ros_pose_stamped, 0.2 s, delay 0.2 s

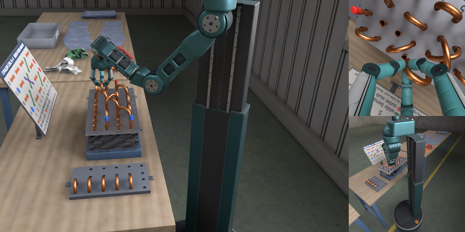R 10 -532 238, -17 -16 -97, 81 54 -23, 7, tips 0 -12 151, 10 6 152, -11 6 152. Base. Camera 1291 360 869, -82 -34 -46, -40 92 3
pose: {position: {x: 0.0101, y: -0.5316, z: 0.2381}, orientation: {x: -0.467, y: -0.876, z: 0.114, w: 0.037}}
gripper: {position: 0.0068}
thumb: {thumb_x: 0.0000, thumb_y: -0.0116, thumb_z: 0.1513}
index: {index_x: 0.0095, index_y: 0.0055, index_z: 0.1522}
middle: {middle_x: -0.0108, middle_y: 0.0062, middle_z: 0.1517}
base: {forward: 0.0000, left: 0.0000, turn_left: 0.000}

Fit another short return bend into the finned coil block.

pose: {position: {x: -0.0720, y: -0.5687, z: 0.2248}, orientation: {x: -0.471, y: -0.873, z: 0.117, w: 0.042}}
gripper: {position: 0.0000}
thumb: {thumb_x: 0.0000, thumb_y: -0.0025, thumb_z: 0.1466}
index: {index_x: -0.0043, index_y: -0.0028, index_z: 0.1438}
middle: {middle_x: 0.0032, middle_y: -0.0012, middle_z: 0.1434}
